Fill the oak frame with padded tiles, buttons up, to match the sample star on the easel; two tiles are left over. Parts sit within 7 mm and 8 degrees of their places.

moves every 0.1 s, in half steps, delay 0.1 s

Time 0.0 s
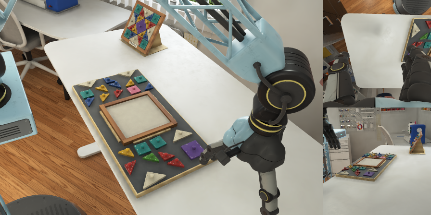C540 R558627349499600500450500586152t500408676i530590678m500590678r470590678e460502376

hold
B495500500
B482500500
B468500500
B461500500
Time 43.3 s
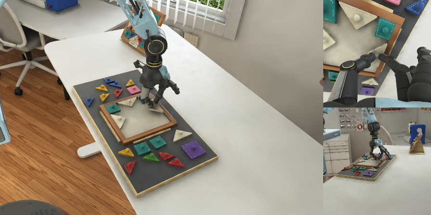C540 R510681480504600504569494572007t500483676i530611667m500514678r470611667e444517459

R500502504
R502504505
R501508503
R500512500
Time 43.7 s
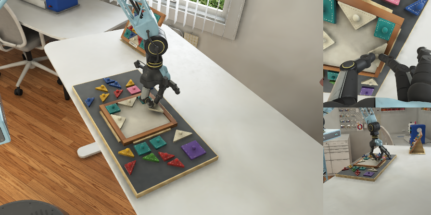C540 R510682481504600504569494573007t500483676i530611667m500514678r470611667e444518460

R500514500
R502512501
R503508503
R501506503
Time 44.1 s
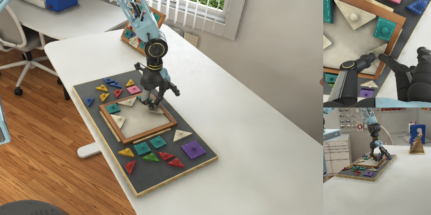C540 R511685481504600504569494573007t500483676i530611667m500514678r470611667e446519460

R502502501
hold
hold
R500500500
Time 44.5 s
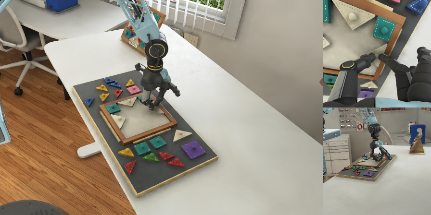C540 R511685481504600504569494573008t500483676i530611667m500514679r470611667e446520460

Rt500503499m500496499
Rt500501500m500499500
Rt500499500m500501500
R500498500
Rt500499500m500501500
Rt500499500m500501500
R500496500t500497500m500503500
R501484498t500495500i500504497m500506500r500504497
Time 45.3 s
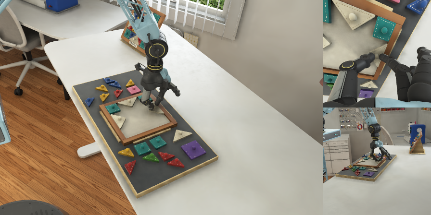C540 R511685481504600504569494573011t500481676i530611667m500515679r470611667e446519460

R505474491500496500500i500509494r500509494
R524476469500488500500i500510492m500503499r500510492e507488475
R544482444500480500500i500507494r500507494e528494459
R557490427500476500500i500504496r500504496e542498445
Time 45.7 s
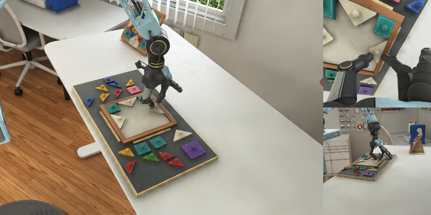C540 R513681478504600504565494575020t500477676i530620661m500520678r470620661e445517457

R560496424500476500500i500503497r500503497e548504441
R558500423500474500500i500503497r500503497e548508441
R560502424500474500500e547510443
R558504425500476500500i500507494r500507494e544514444
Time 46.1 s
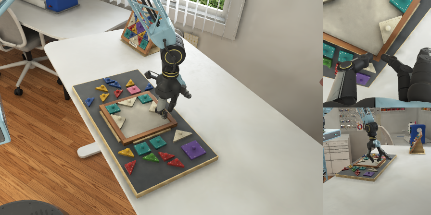C540 R525679462503600505550494586020t500477676i530618663m500521678r470618663e455518445

R550510433500478500500e542518450
R534518455500484500500
R520522475500490500500i500504496r500504496
R507516492
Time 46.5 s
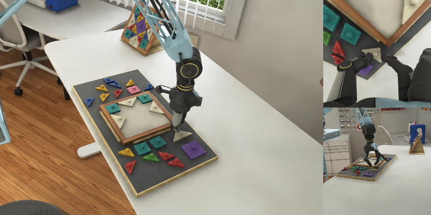C540 R536682448502600506535494594020t500477676i530623659m500521678r470623659e465522434

Ri500503497r500503497
Ri500503497
hold
R500502500i500505496r500504496
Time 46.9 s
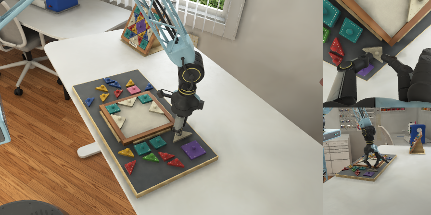C540 R537684448502600506534494594020t500477676i530621660m500521678r470622659e466523434

R499512502
R499520504i500503497
R499520502
R500514500
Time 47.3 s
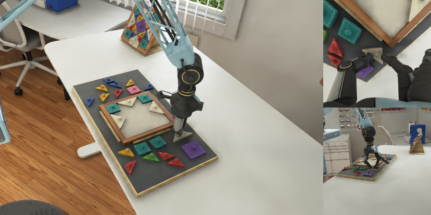C540 R537687448502600506534494594020t500477676i530625657m500521678r470622659e467525434

hold
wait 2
Rt500500499
Rt500504499m500497500r500503497
Rt500505500m500496500
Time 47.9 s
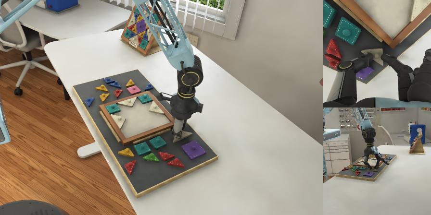C540 R537688448502600506534494594019t500478676i530625657m500520678r470622660e467525435

Rm500496500r500503497
Rt500504500m500496500
Rt500505500m500496500
Rt500505500m500496500
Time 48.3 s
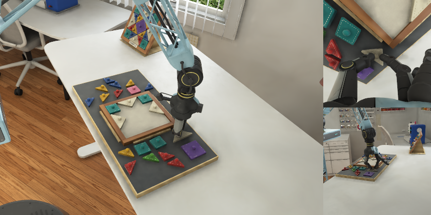C540 R537688448502600506534494594009t500483676i530625657m500515678r470621660e467525434

Rt500501500m500499500
Rt500502499i500497503m500496498r500502498
R499492502i500493506r500499500
R497472501t500504498i500493506m500495498r500498501
R480454501t500504499i500495504r500499501
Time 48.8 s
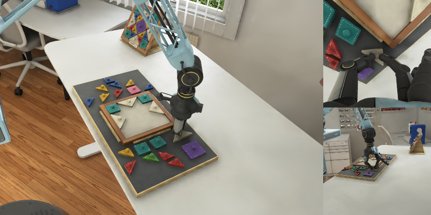C540 R537686448502600506534494594008t500483676i530621661m500514678r470617663e466523434

R449448506i500495504
R421460511500502500500i500495504r500502498
R405480516
R399496518500502500500
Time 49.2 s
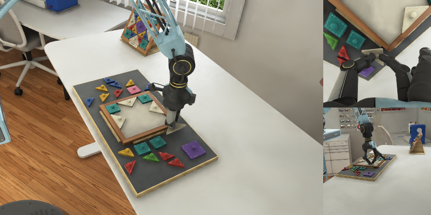C540 R524677450502600506535493594007t500484676i530615665m500514678r470616664e455512434

R400504516r500496502
R420512513499502502500r500495504e470484517
R452524508
R479524505
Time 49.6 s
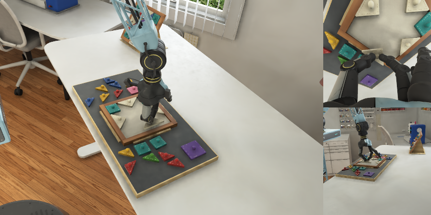C540 R505679453503600506536493593007t500484676i530613666m500514678r470613666e449509437

R494512500
Rr500501499
hold
R502500501
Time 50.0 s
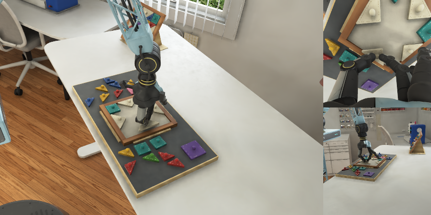C540 R504681453502600506536494593007t500484676i530613666m500514678r470612667e450509437

Rr500499500
R500500500
R500508500
R502516501500502500500
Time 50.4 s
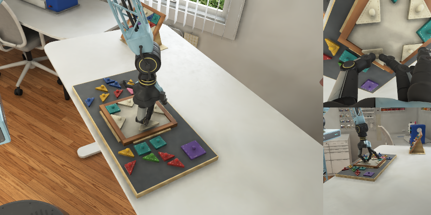C540 R504681453502600506536494593007t500484676i530613666m500514678r470611667e450509437

R502516501
R501512498
R501508496
R501506496
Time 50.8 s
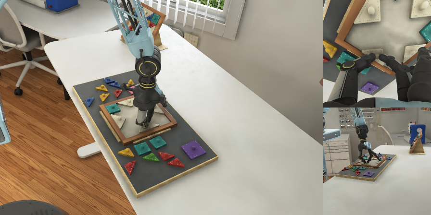C540 R504685453502600506537494593007t500484676i530613666m500514678r470611667e452511437

hold
R500500500
hold
hold
Rt500501499m500498499
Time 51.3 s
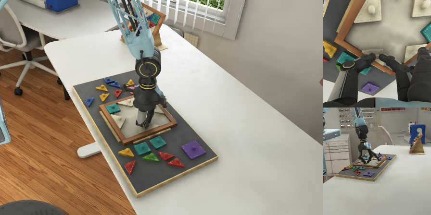C540 R504685453502600506537494593008t500484676i530613666m500515678r470611667e453512437

Rt500501500m500499500
R500498500t500499500m500501500
hold
Rt500499500m500501500
R500496500t500498500m500501500
R500482496500498500500t500495500i500501499m500505500r500501499
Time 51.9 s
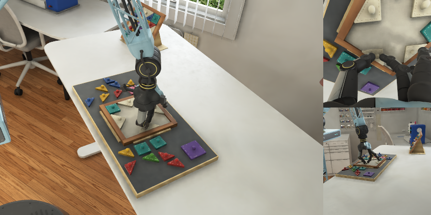C540 R504685453502600506537494593010t500483676i530613666m500516678r470611667e453512437

R498470482500494500500t500495500i500506495m500504500r500507495
R494474449500488500500i500508493r500510493
R491486416500480500500i500508493r500509494
R491498398500478500500i500506495r500507495
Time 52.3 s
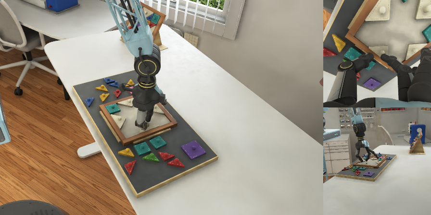C540 R503680446502600506530494595019t500478676i530619661m500520678r470619662e451508432

R489506402500478500500
R492518431500482500500r500502498
R496526460500490500500i500501499
R499518485500496500500
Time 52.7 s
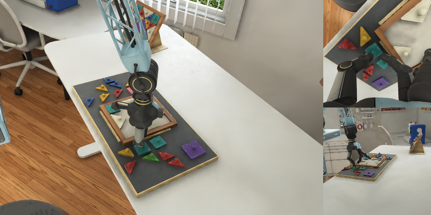C540 R501683427501600507515493599019t500478676i530624657m500520678r470622659e456507415

Rr500503497
hold
hold
R500512500
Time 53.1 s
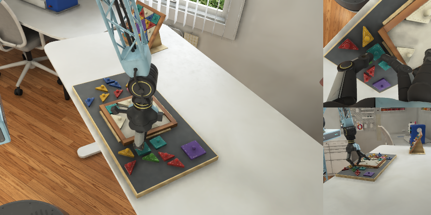C540 R501684427501600507515493599019t500478676i530625657m500520678r470622659e456508414

R497522501
R497522501
R500514500
hold
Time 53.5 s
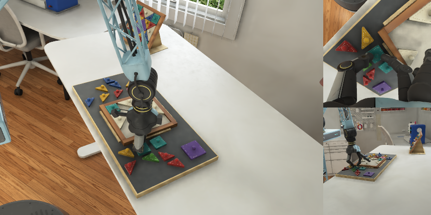C540 R501688427501600507515493599019t500478676i530625657m500520678r470622659e459510415

Rt500499500
hold
hold
Rt500498500
hold
hold
hold
hold
Rt500499501
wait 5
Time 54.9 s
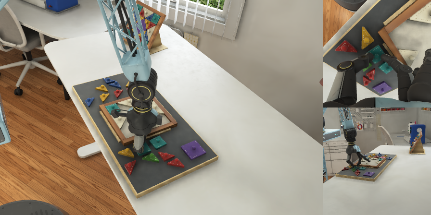C540 R501688427501600506515493599019t500478676i530625657m500520678r470622659e459510415

hold
Rr500503498
Rt500503500m500496500
Rt500504500m500495500
Rt500505500m500495500
Rt500504500m500495500
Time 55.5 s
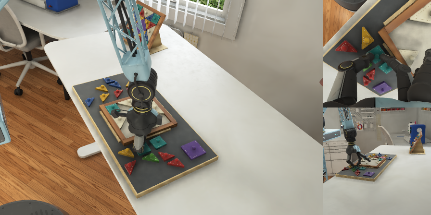C540 R501688427501600506515493599012t500481676i530625657m500516678r470624657e459510415

Rt500504500m500495500
Rt500504500m500499500
Rt500502499i500498502m500496498r500498502
Ri500494505m500495498r500494505
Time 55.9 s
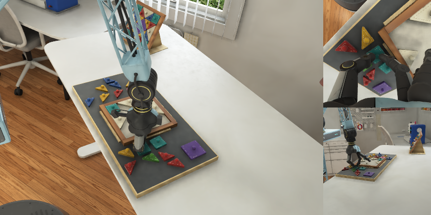C540 R501688427501600507515493599008t500483676i530624657m500515679r470624657e459510415

R499492502t500503499i500493506m500493498r500493506
R500478500i500492506r500492506
R495460507i500493505r500492506
R487448519500498500500i500494505m500495498e453464523
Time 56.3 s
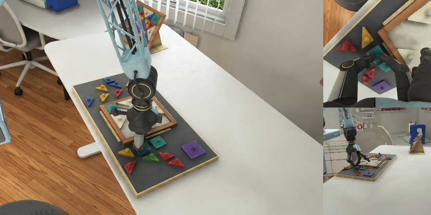C540 R501685427501600507515493599007t500483676i530616663m500514678r470616664e458509415

R471456538499496502500e453466536
R457476559498496499500e459478540
R453496564498496499500i500499500r500498501e471490543
R452506561e481498540
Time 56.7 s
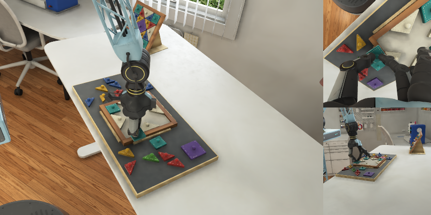C540 R494677437501600506512494599007t500483676i530612667m500514678r470612667e448502421

R465514547502498501500e495504530
R483524523i500499501e511514517
R495522507e518514504
Re510506497
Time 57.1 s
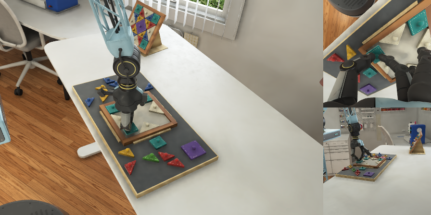C540 R488681445501600506511494599007t500483676i530611668m500514678r470610668e448504428

hold
hold
hold
R498508499500498500500
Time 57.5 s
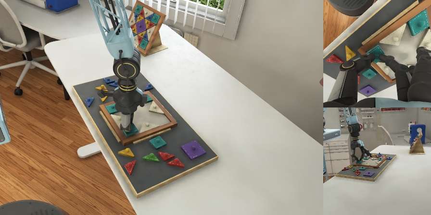C540 R488681445501600507511493599007t500483676i530610668m500514678r470610668e448504427

R497514501
R498516499
R499512497
R500508496
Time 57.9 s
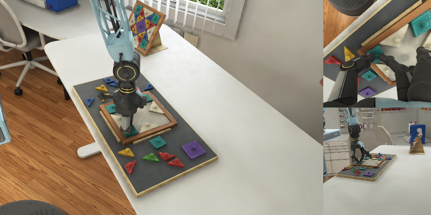C540 R487684445501600507510493599007t500483676i530610668m500514678r470610668e450506427

R500506496
hold
hold
hold
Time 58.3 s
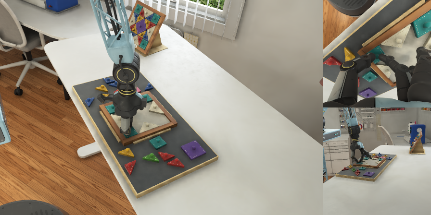C540 R487685444501600507510493599007t500483676i530610668m500514678r470610668e451506427

Rt500502499m500496498
R500498500t500501500m500499500
Rt500499500m500501500
hold
Rt500499500m500501500
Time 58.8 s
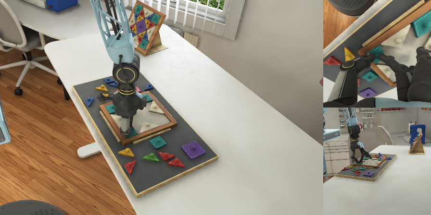C540 R487685444501600507510493599009t500483676i530610668m500515679r470610668e451506427

R500496500t500498500m500501500
R500484500500498500500t500497500m500503500
R507474498500496500500t500495500i500505497m500505500r500505497
R534476489500488500500i500509493r500509493
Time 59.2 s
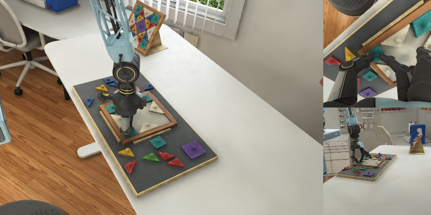C540 R487683444501600507509493599014t500480676i530611668m500517679r470610668e449504426

R563484481500478500500t500498500i500510492r500511492
R580492474499474502500i500505496r500509493
R584498474498472499500i500509492m500500499
R581504477498474499500i500505496r500502498
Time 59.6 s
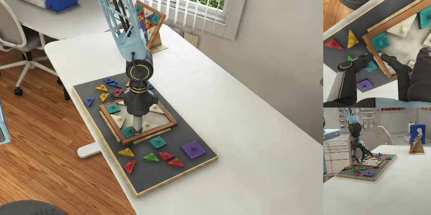C540 R501679440499600506493494600020t500478676i530619662m500521679r470622659e454507421

R574510478500476500500i500505496r500502498
R551518483501482498500
R527522491501490498500
R509514499i500502498
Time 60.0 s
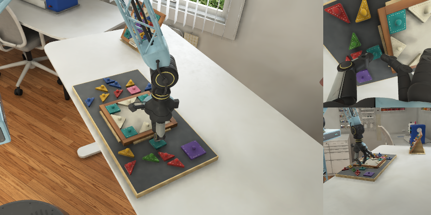C540 R514682436498600506478494597019t500477676i530623659m500520678r470624657e460511417

hold
Ri500503497
R498500499
R497504501
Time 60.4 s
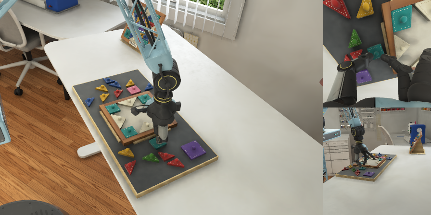C540 R515684435498600506476494597019t500477676i530622659m500520678r470625657e462513417

R497512501500498500500
R498520499
R498520499500500500500
R500514500
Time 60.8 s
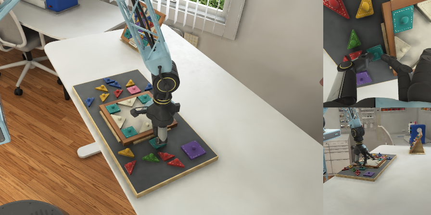C540 R515687435498600506475494597019t500477676i530622659m500520678r470625657e464515417

hold
hold
Rt500502500i500502498m500499500
Rt500505500m500496500
Rt500505500
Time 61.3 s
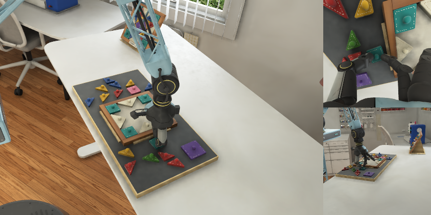C540 R515688435499600506476494597018t500479676i530622660m500520678r470625657e464516417

Rt500505500i500503497m500495500
Rt500505500m500495500
Rt500499500m500495500
Rt500501499m500498499
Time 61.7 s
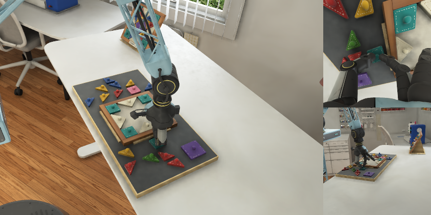C540 R515688435499600506476494597008t500484676i530621660m500515678r470625657e464516417

Rt500503499i500501499m500496498r500496504
R501498498i500499501r500494505
R500482500i500498501r500493506
R499464504i500498501r500494505
